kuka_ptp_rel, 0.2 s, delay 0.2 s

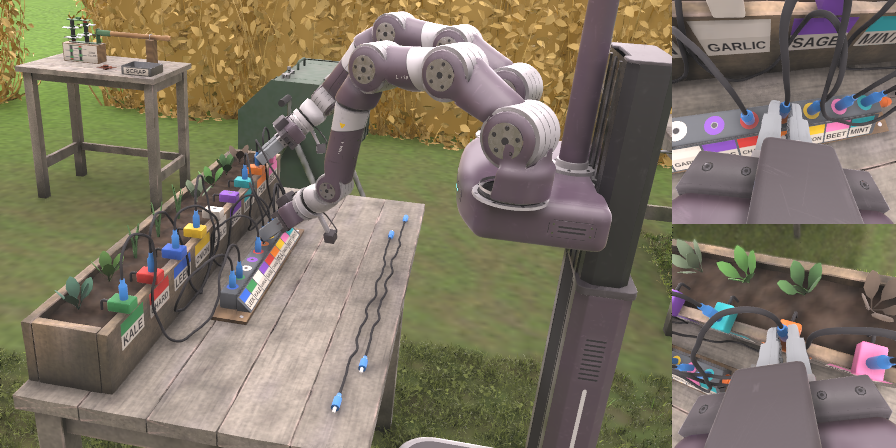R joints 25 64 10 69 -93 -36 54, 659 -321 160, 67 33 -66, 44 -90 0, 11. L joints -28 59 25 85 12 -37 -3, 557 -40 78, 71 -23 -67, -31 -95 0, 12. Torso joints 776. Base. Camera 151 1338 716, 16 -91 -39, -98 -20 5

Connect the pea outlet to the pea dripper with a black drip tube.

R: PTP_REL {A1 -0.04, A2 0.62, A3 -0.24, A4 -0.48, A5 -0.45, A6 0.02, A7 0.52}
R: GRIP(6.2)
L: PTP_REL {A1 0.04, A2 0.92, A3 -0.14, A4 -0.74, A5 0.14, A6 0.45, A7 -0.24}
L: GRIP(6.6)
